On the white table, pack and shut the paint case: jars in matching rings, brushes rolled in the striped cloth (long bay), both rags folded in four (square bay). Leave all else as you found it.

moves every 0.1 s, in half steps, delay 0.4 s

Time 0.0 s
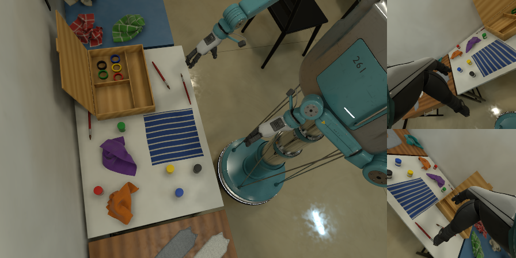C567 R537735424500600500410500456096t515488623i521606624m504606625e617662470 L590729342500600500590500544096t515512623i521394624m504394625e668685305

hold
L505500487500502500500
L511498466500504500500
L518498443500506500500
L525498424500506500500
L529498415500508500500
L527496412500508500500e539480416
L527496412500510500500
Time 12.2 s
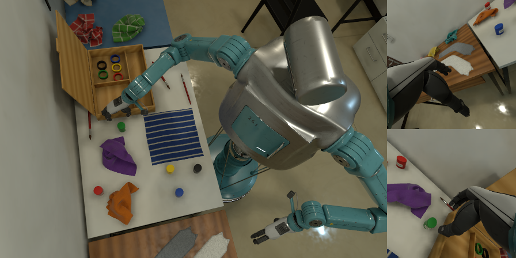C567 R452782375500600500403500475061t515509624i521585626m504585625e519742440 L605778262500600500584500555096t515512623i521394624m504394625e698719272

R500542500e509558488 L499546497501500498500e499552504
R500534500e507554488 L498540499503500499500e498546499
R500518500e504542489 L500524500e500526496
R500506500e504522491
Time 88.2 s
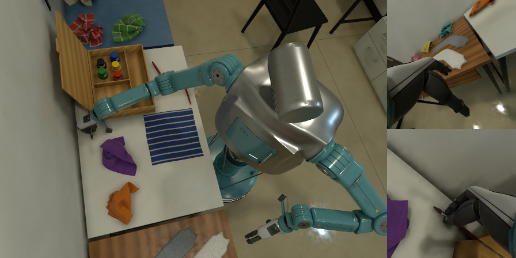C567 R415813370500600500402500483006t515534625i521554625m505556626e502761410 L605793262500600501584499555096t515512623i521394624m504394625e698735271

hold
hold
R500504500
hold
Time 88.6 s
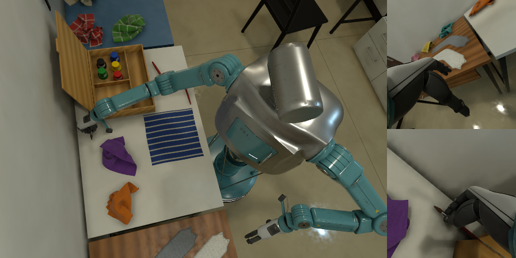C567 R415813370500600500402500483004t515536624i521554625m504556625e502761410 L605793262500600501584499555096t515512623i521394624m504394625e698735271

hold
hold
R500502500
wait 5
R500498500
R500494500
R498490499
R501490498t501505499i500496499
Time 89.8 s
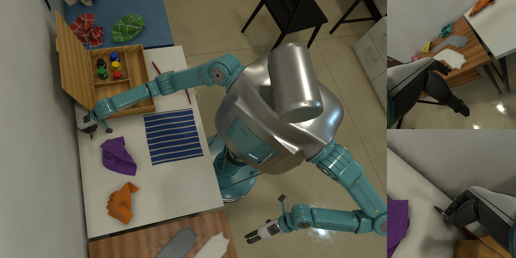C567 R415813370500600500402500483004t515536624i521554625m504556625e502761410 L605793262500600501584499555096t515512623i521394624m504394625e698735271

R501486498t501501500i500499500m500500501
R500482500t501502500i500498500m500501501
R500482500t501504499i500497499
R501486498t501501502i500499501m500497501
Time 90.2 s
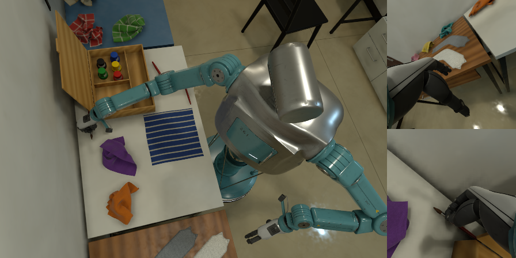C567 R415811369500600500402500483000t514542622i521551624m505553624e502760410 L605793262500600501584499555096t515512623i521394624m504394625e698735271

hold
Rt501502501
Rt501504499i500496499m500499499
Rt501501499i500501500m500499498
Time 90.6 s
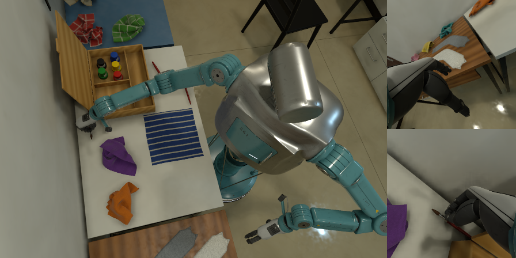C567 R416808369500600500402500483000t514541624i521552626m504553625e502760411 L605793262500600501584499555096t515512623i521394624m504394625e698735271

Rt500486502i500514503m500492489
Rt500473503i500535503m501487471
Rt500453500i495550499m502492458
Rt501464498i496537497m501499464
Rt501470495i495520496
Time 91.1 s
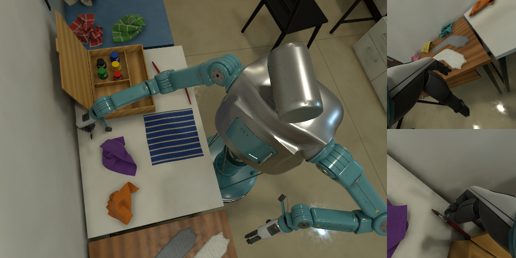C567 R415808369500600500402500483000t515541625i521551626m504551624e502760411 L605793262500600501584499555096t515512623i521394624m504394625e698735271

Ri497511496
Rm500502496
Rt500497499
Rm500501497
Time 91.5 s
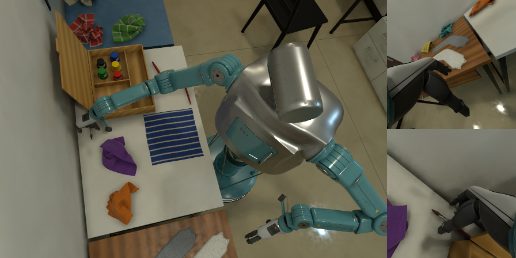C567 R415808369500600500402500483059t515496625i517599626m506541579e502760411 L605793262500600501584499555096t515512623i521394624m504394625e698735271

hold
hold
hold
hold
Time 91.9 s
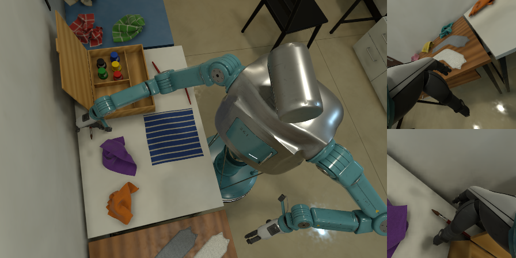C567 R415808369500600500402500483069t516488623i515601625m506543574e502760411 L605793262500600501584499555096t515512623i521394624m504394625e698735271

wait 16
R501502503500498500500t500510501i500497500
R500506504t500515501i500491500
R500508506500496500500t500515499i500490500
R500508506500496500500t499513493
R502506507500496500500t500513485i500493491
R502506507500496500500t500511485i500489484
Rt501510488i501489483
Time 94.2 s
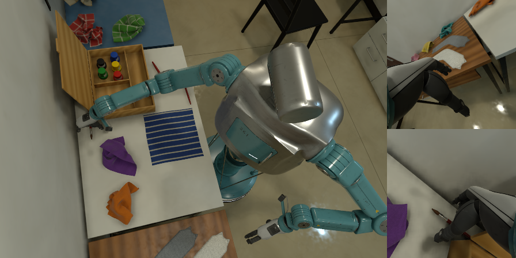C567 R416809370500600500402500481052t516501624i515592626m506543574e502760412 L605793262500600501584499555096t515512623i521394624m504394625e698735271

Rt501512495i501491489
Rt501509498i501490496
Rt500505499i501490499
Rt501506500i501495500
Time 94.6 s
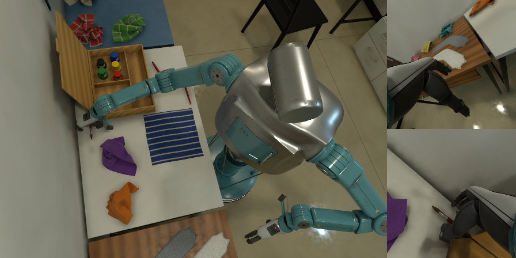C567 R416810371500600500402500479033t516514610i515581615m506543574e502760413 L605793262500600501584499555096t515512623i521394624m504394625e698735271

Ri501495500
Rt500496499i500498499
Rt500496500i500498500
Rt500501500i500498500
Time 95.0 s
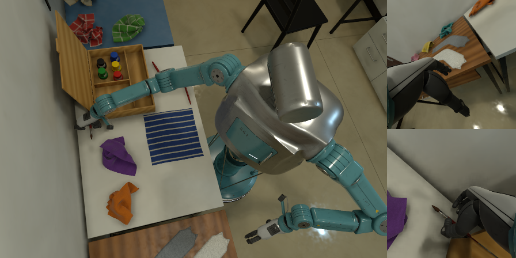C567 R416810371500600500402500478017t517524607i517569608m506543574e502760413 L605793262500600501584499555096t515512623i521394624m504394625e698735271

Rt500503500
Rt500504500i500499500
R500502500t500501499i500497499
R500508500t500502500i500499500
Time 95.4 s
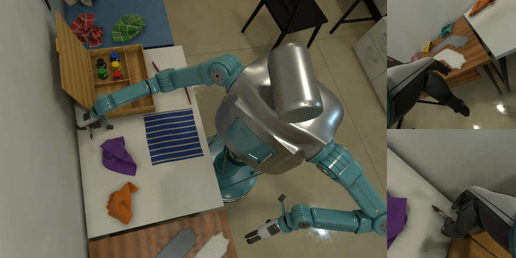C567 R416810371500600500402500478016t517524607i517567608m506543574e502760413 L605793262500600501584499555096t515512623i521394624m504394625e698735271

R500516500t500501499i500498499
R500520500498500499500t500501500i500501500
R500520500
R500520500
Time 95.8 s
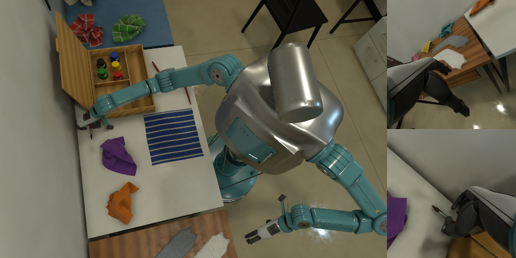C567 R416810371500600500402500479012t517527606i517565608m506543574e502760413 L605793262500600501584499555096t515512623i521394624m504394625e698735271

R499516497
R500510500
hold
R500500500
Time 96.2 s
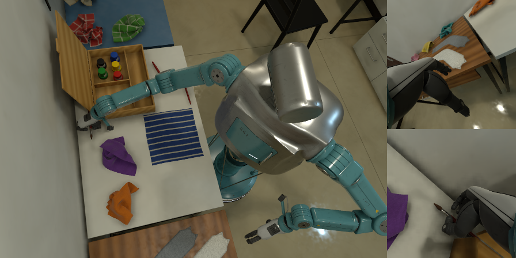C567 R416815371500600500402500478011t517528606i518566607m506543574e503761412 L605793262500600501584499555096t515512623i521394624m504394625e698735271

hold
hold
R500502500
hold
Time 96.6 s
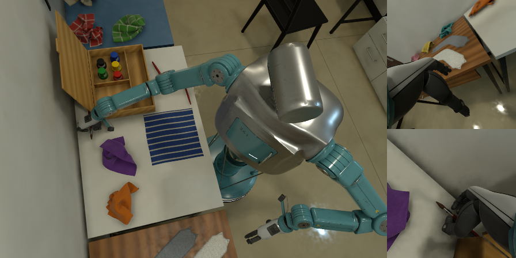C567 R416816371500600500402500479011t517528606i518566607m506543574e503761411 L605793262500600501584499555096t515512623i521394624m504394625e698735271

R500504500
R500506500
R500506500
R500506500
R500506500
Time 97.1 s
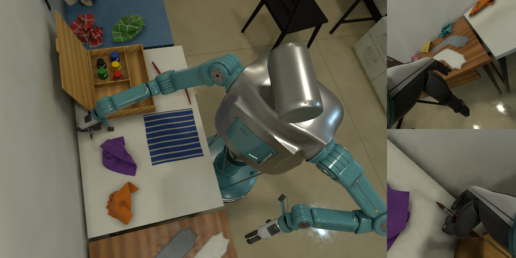C567 R416816371500600500402500479011t517528606i518566607m506543574e503761411 L605793262500600501584499555096t515512623i521394624m504394625e698735271

R500506500
R500506500
R500506500
R500508500
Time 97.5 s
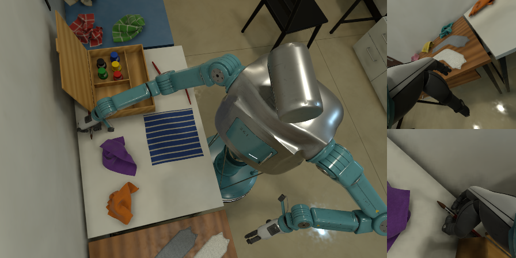C567 R416818371500600500402500479011t517528606i518566607m506543574e503761410 L605793262500600501584499555096t515512623i521394624m504394625e698735271

R500500500
Ri500501501
hold
Ri499501501
hold
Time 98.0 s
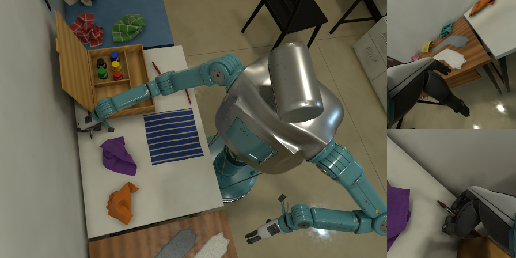C567 R416818371500600499402500479011t517528606i518565607m506543574e503761410 L605793262500600501584499555096t515512623i521394624m504394625e698735271

hold
Rt501505500i501495500
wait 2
Rt500502500i500495500
Ri500496500
Rt500501500i500496500
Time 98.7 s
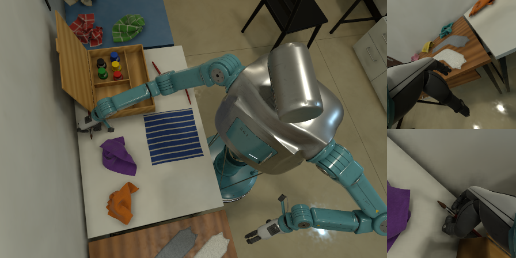C567 R416818371500600499402500479008t517530606i518564608m506543574e503761410 L605793262500600501584499555096t515512623i521394624m504394625e698735271

Rt500502500i501495500
Rt500503500
Rt500499500i500501500
Rt500501499i500499499m500501499
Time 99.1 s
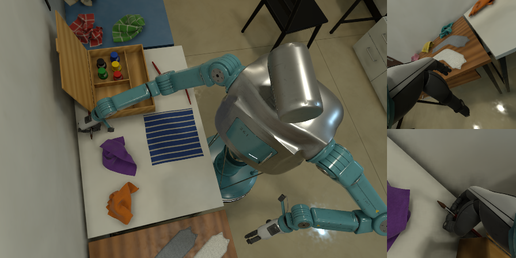C567 R416818371500600500402500479002t518534606i518558608m506543574e503761410 L605793262500600501584499555096t515512623i521394624m504394625e698735271

Rt500502498i500498498m500500497
R500502500
Rt500503499i500497499m500500497
Rm500500497
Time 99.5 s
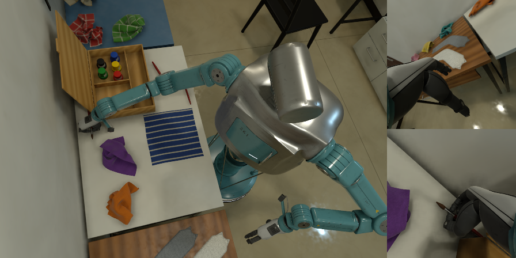C567 R416818371500600500402500479001t518534606i519557607m506543574e503761410 L605793262500600501584499555096t515512623i521394624m504394625e698735271

R500502500m500500497
Rt501503499m500500497
Rm500500497
Rm500500497
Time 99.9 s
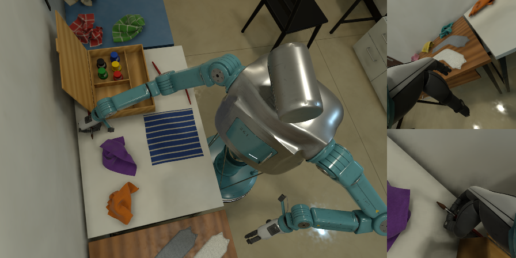C567 R416818371500600500402500479000t517535606i519556607m506543571e503761410 L605793262500600501584499555096t515512623i521394624m504394625e698735271

hold
R500504500m500501498
hold
hold
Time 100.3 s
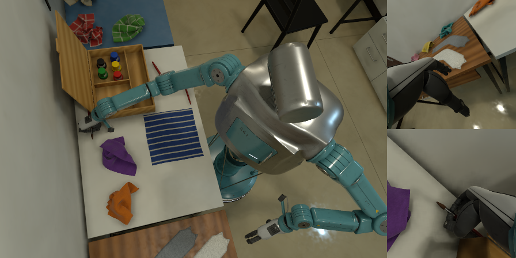C567 R416818371500600499402500479000t518535606i519556607m506543566e503761410 L605793262500600501584499555096t515512623i521394624m504394625e698735271

R500502500
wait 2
R500498500
R500494500
R500486500
R500480500502500501500
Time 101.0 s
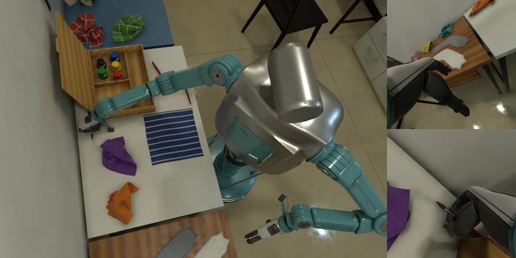C567 R416818371500600499402500479000t518535606i519556607m506544565e503761410 L605793262500600501584499555096t515512623i521394624m504394625e698735271

R500480500
R500482500
R500486500
R498488499
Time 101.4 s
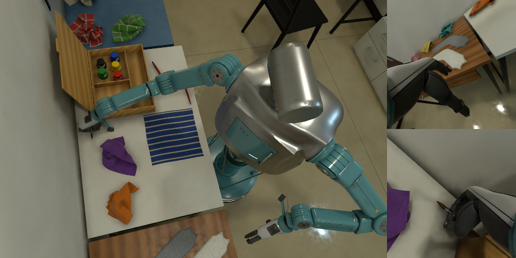C567 R416815371500600500402500479000t518535606i519556607m506544565e503761411 L605793262500600501584499555096t515512623i521394624m504394625e698735271

hold
hold
hold
R501488496
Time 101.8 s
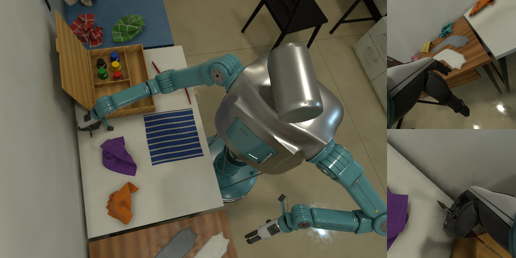C567 R416812371500600500402500479000t518535606i519556607m506544565e503760412 L605793262500600501584499555096t515512623i521394624m504394625e698735271

R504474491
R504460484
R506454479
R508458469
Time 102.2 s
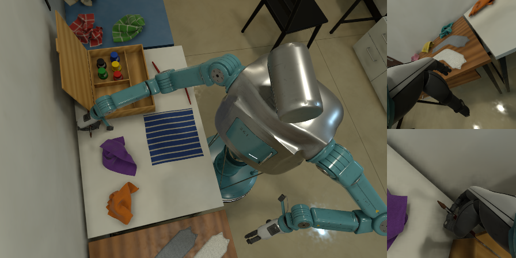C567 R416811371500600500402500478000t518535606i519556607m506544565e502760412 L605793262500600501584499555096t515512623i521394624m504394625e698735271

R509468459
R512478451
R513484449
R514486447
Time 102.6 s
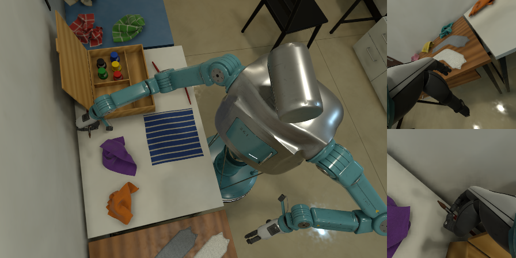C567 R417803366500600500402500479000t518535606i519556607m506544565e501759411 L605793262500600501584499555096t515512623i521394624m504394625e698735271

R514488447
R514488447
R511488449
R509490459
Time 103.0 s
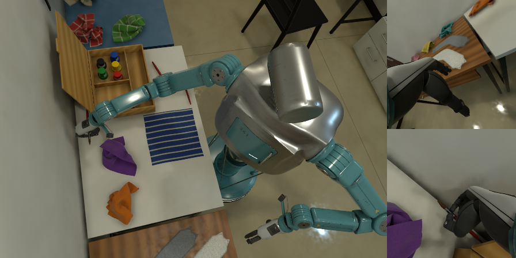C567 R419799356500600500402500479000t518535606i519556607m506544565e500760405 L605793262500600501584499555096t515512623i521394624m504394625e698735271

R507494471
R504498484
R502498494
hold
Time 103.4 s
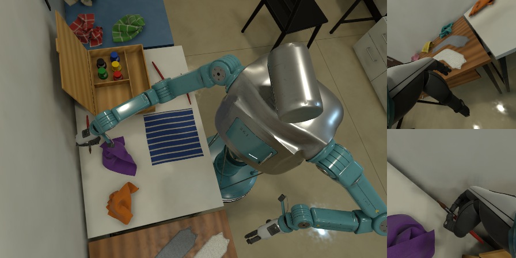C567 R422796345500600500402500479000t518535606i519556607m506544565e500760398 L605793262500600501584499555096t515512623i521394624m504394625e698735271

hold
hold
R500498500 L500496500
R500488500e503488499 L500486500e502494505
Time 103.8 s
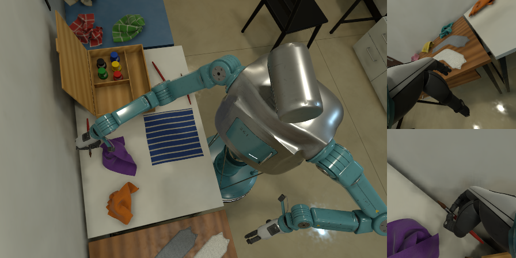C567 R423796343500600500402500479000t518535606i519556607m506544565e500760397 L605793262500600501584499555096t515512623i521394624m504394625e698735271

R500472500e504472495 L500474500e502486511
R500458500e507458494 L502460501e504476512
R500450500e507454492 L502452501e503466510
R500444500e505452493 L500446500e502462505
R500450500e504454495 L498450499e502464505
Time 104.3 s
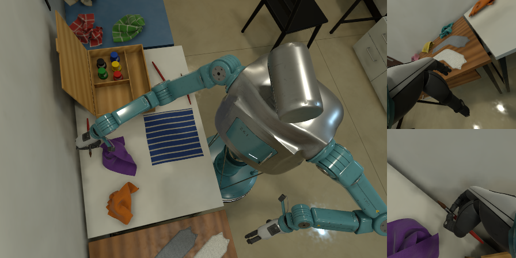C567 R422793343500600500402500479000t518535606i519556607m506544565e500757397 L604790261500600501584499555096t515512623i521394624m504394625e698733272

R500456500e506456496 L500456500e502468507
R500458500e506456496 L500458500e502468507
R500460500e506456496 L500460500e502468507
R500462500e506456496 L500462500e502468507
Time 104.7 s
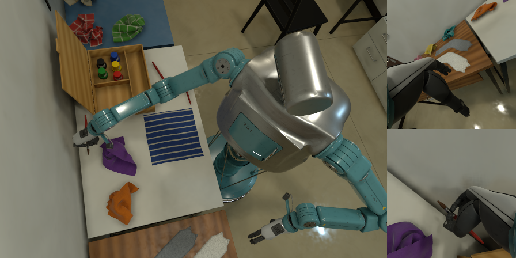C567 R423782343500600500402500479000t518535606i519556607m506544565e501747395 L605780262500600501584499555096t515512623i521394624m504394625e698726273

R500462500e506456496 L500462500e502466507
R500458500e504454495 L500458500e500464506
R500458500e504454495 L500456500e500464506
R500460500e504454495 L500458500e500466506
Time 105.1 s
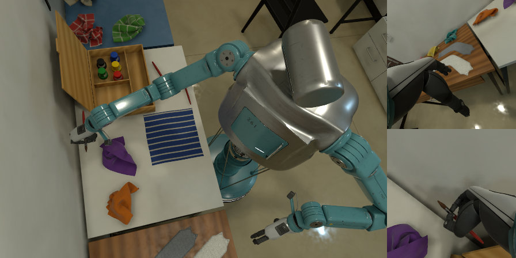C567 R423773343500600500402500478000t518535606i519556607m506544565e502738394 L605771262500600501584499555096t515512623i521394624m504394625e698719275

R500462500e506456496 L500460500e500466506
R500462500e507456494 L500462500e500466506
R500470500e507456494 L500470500e498470510
R500482500e505472493 L500484500e499482508
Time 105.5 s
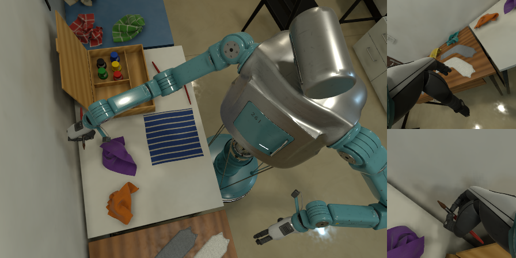C567 R422765344500600500402500479000t518535606i519556607m506544565e503728393 L605762262500600501584499555096t515512623i521394624m504394625e698711276

R500496500
hold
hold
hold
